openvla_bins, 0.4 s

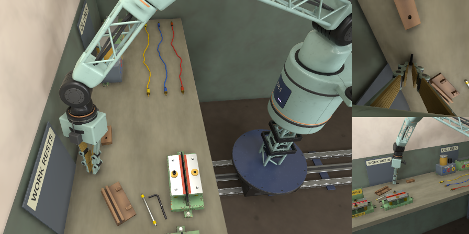R -309 184 915, -7 79 61, 95 24 -20, 12. Base. Camera 849, 0 -64 -77

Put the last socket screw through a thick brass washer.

144 105 97 141 104 103 10 128 128 128
